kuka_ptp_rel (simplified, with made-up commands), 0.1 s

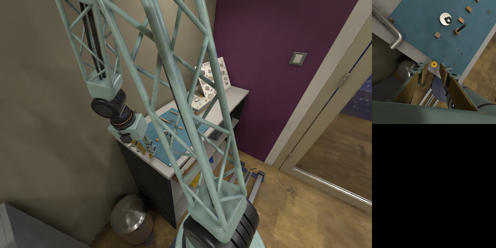R joints 5 19 142 -38 24 93, 475 -121 52, -2 -25 -97, -88 -45 13, 41. Torso joints 46. Head -53 39. Camera 31 141 618, 46 -62 -63, -80 -60 0

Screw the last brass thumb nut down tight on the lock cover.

PTP_REL {A1 0.20, A2 0.75, A3 0.11, A4 -1.03, A5 -0.57, A6 1.43}
GRIP(35.5)
